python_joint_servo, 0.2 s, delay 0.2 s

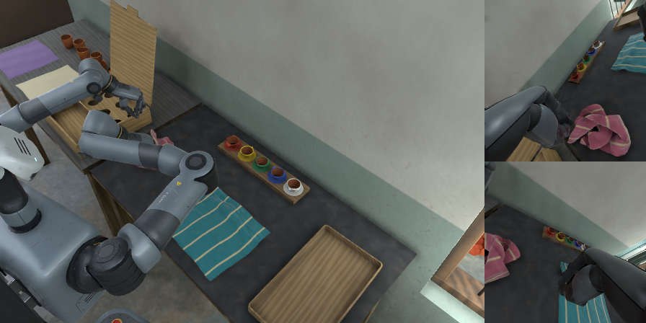R joints 93 26 -76 112 71 -115 139, 471 72 992, -1 0 -100, 77 -64 0, 0, tips 16 42 122, 24 51 125, 6 50 124, -13 51 121. L joints 45 68 -29 104 83 -70 -2, 622 249 997, 1 0 -100, -76 65 -1, 0, tips 13 -41 120, 24 -49 125, 6 -52 125, -13 -52 121. Torso joints 600. Base. Camera -137 -661 1945, 59 35 -73, 52 -86 0
right.servo_j([1.616, 0.453, -1.332, 1.948, 1.235, -2.004, 2.426])
right.gripper.move(0.000)
right.move_thumb(0.016, 0.042, 0.122)
right.move_index(0.024, 0.051, 0.125)
right.move_middle(0.006, 0.050, 0.124)
right.move_ring(-0.013, 0.051, 0.121)
left.servo_j([0.779, 1.179, -0.500, 1.811, 1.445, -1.216, -0.040])
left.gripper.move(0.000)
left.move_thumb(0.013, -0.041, 0.120)
left.move_index(0.024, -0.049, 0.125)
left.move_middle(0.006, -0.052, 0.125)
left.move_ring(-0.013, -0.052, 0.121)
torso.move(0.600)
base.move(0.000, 0.000, 0.000)

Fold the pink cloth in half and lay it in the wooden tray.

right.servo_j([1.624, 0.492, -1.378, 1.979, 1.185, -1.903, 2.371])
right.gripper.move(0.037)
right.move_thumb(0.016, 0.016, 0.123)
right.move_index(0.026, 0.078, 0.125)
right.move_middle(0.006, 0.074, 0.125)
right.move_ring(-0.015, 0.077, 0.122)
left.servo_j([0.785, 1.161, -0.515, 1.782, 1.435, -1.207, -0.058])
left.gripper.move(0.039)
left.move_thumb(0.014, -0.014, 0.122)
left.move_index(0.026, -0.078, 0.127)
left.move_middle(0.006, -0.075, 0.125)
left.move_ring(-0.015, -0.076, 0.122)
